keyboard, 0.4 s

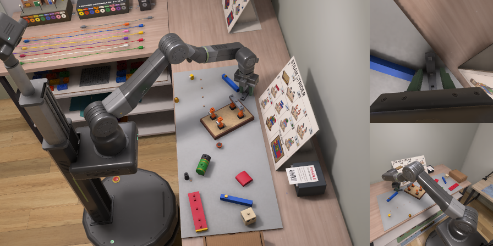R 129 1522 1406, 0 100 -1, 86 0 -52, 40. Base. Camera 1548, -9 77 63, 99 12 0

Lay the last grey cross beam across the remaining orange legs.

> d1 f1 x40
